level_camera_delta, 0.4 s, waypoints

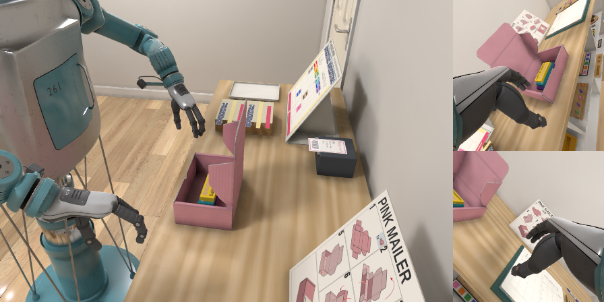R -193 492 451, 30 95 1, 95 -30 5, 71, tips 15 3 125, 21 88 126, 4 88 125. L -115 555 948, 9 99 -12, -67 15 72, 80, tips 15 1 124, 21 -94 125, 4 -94 125. Base. Camera 1489, 0 56 83, 100 -1 0

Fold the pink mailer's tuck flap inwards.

R537457588500493511468t500516500i500481500m500481500 L520510517490531493501t500500500i500500500m500500500 B500500500
